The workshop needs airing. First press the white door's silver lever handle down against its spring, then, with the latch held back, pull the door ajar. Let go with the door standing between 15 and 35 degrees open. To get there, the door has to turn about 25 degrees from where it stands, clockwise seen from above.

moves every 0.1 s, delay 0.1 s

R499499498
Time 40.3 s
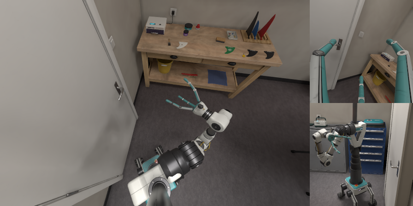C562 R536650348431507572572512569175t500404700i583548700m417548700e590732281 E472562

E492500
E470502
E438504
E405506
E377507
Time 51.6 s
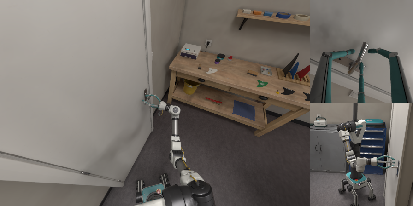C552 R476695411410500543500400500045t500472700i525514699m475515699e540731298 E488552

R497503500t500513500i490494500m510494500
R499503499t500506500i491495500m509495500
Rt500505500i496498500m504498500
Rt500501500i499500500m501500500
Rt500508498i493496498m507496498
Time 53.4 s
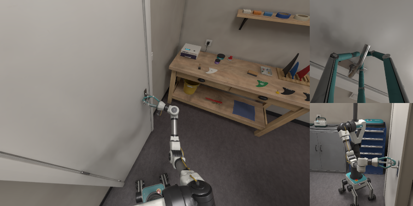C552 R475696411410500543500400500011t500488700i510506699m490506699e540732297 E488552

R500510500511500495500e498502498
R500513500516500492500
R501514501520500491500
R501516502522500489500
R502517504523500488500i501494500
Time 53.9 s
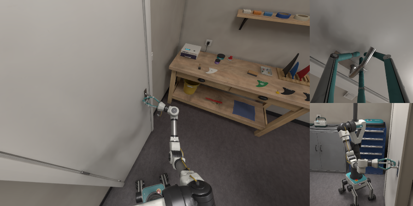C552 R476700412410499543492402482013t500488700i510511700m490506699e540732297 E488552

R502517505524500488500
R503516506524501488500i501491499
R503515507524501489500i501490499
R503514507522500489500i501489499
R503512507520500490500i501488498
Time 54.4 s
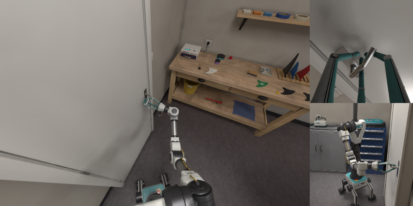C552 R477705414410500544478414454014t500488700i511512700m490506699e542732297 E488552

R503509506515500492500i501487498
R503507504511500495500i501486498
R505505501507501497500i501486499
R508504498504502498500i501486499e500503495
R515503493502503499500i501486498
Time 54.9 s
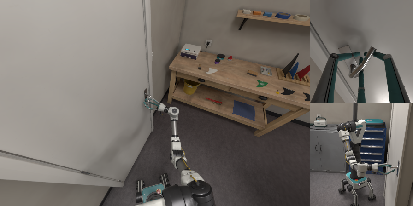C552 R478707416410500543472425440013t500488700i511509700m489506699e543732298 E488552

R521503488501504499500i501486498
R528503484501505499500i500486498
R533503480501506499500i500486498
R536502477501506500500i501486498
R538502475501507500500
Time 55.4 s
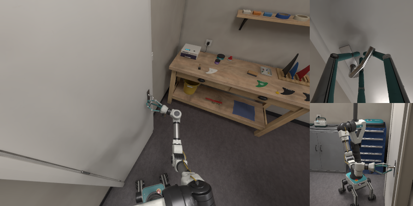C552 R486708411413500549467426442012t500488700i511507700m489506699e546738290 E488552

R540502472501507500500e513518466
R541502470501508500500
R542502468501508500500
R542502466501509500500
R541502465501509500500
